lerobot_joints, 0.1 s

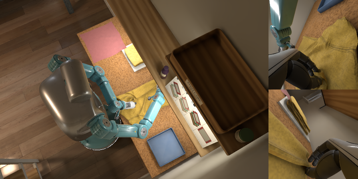R joints 42 28 -49 67 82 -19 -62, 628 -143 24, 51 14 -85, 50 76 42, 15, tips 15 32 124, 21 61 125, 4 61 125. L joints 44 -13 -93 90 -1 -98 61, 312 -147 30, 13 24 -96, -88 47 0, 16, tips 15 -32 124, 21 -62 125, 4 -62 125. Torso joints 334. Base. Camera 108 -497 1698, 17 25 -95, 81 -59 -1
{"right_j1.pos": 42.1, "right_j2.pos": 27.6, "right_j3.pos": -48.6, "right_j4.pos": 67.3, "right_j5.pos": 82.0, "right_j6.pos": -19.4, "right_j7.pos": -61.8, "right_grip.pos": 15, "right_thumb_x.pos": 14.9, "right_thumb_y.pos": 31.8, "right_thumb_z.pos": 124.0, "right_index_x.pos": 21.0, "right_index_y.pos": 61.3, "right_index_z.pos": 125.2, "right_middle_x.pos": 3.9, "right_middle_y.pos": 61.3, "right_middle_z.pos": 124.9, "left_j1.pos": 43.7, "left_j2.pos": -12.8, "left_j3.pos": -92.8, "left_j4.pos": 89.7, "left_j5.pos": -1.5, "left_j6.pos": -97.6, "left_j7.pos": 60.9, "left_grip.pos": 16, "left_thumb_x.pos": 15.4, "left_thumb_y.pos": -31.6, "left_thumb_z.pos": 124.3, "left_index_x.pos": 21.4, "left_index_y.pos": -62.2, "left_index_z.pos": 125.2, "left_middle_x.pos": 4.3, "left_middle_y.pos": -62.3, "left_middle_z.pos": 125.3, "t1.pos": 334.2, "forward.pos": 0.0, "left.pos": 0.0, "turn_left.pos": 0.0}

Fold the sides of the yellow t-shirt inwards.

{"right_j1.pos": 42.1, "right_j2.pos": 27.6, "right_j3.pos": -48.6, "right_j4.pos": 67.2, "right_j5.pos": 82.0, "right_j6.pos": -19.4, "right_j7.pos": -61.9, "right_grip.pos": 22, "right_thumb_x.pos": 14.9, "right_thumb_y.pos": 28.1, "right_thumb_z.pos": 124.0, "right_index_x.pos": 21.0, "right_index_y.pos": 64.0, "right_index_z.pos": 125.2, "right_middle_x.pos": 3.9, "right_middle_y.pos": 64.0, "right_middle_z.pos": 124.9, "left_j1.pos": 43.7, "left_j2.pos": -13.1, "left_j3.pos": -92.7, "left_j4.pos": 89.3, "left_j5.pos": -1.5, "left_j6.pos": -97.5, "left_j7.pos": 60.9, "left_grip.pos": 22, "left_thumb_x.pos": 15.4, "left_thumb_y.pos": -29.6, "left_thumb_z.pos": 124.3, "left_index_x.pos": 21.4, "left_index_y.pos": -64.2, "left_index_z.pos": 125.2, "left_middle_x.pos": 4.3, "left_middle_y.pos": -64.3, "left_middle_z.pos": 125.3, "t1.pos": 334.2, "forward.pos": 0.0, "left.pos": 0.0, "turn_left.pos": 0.0}
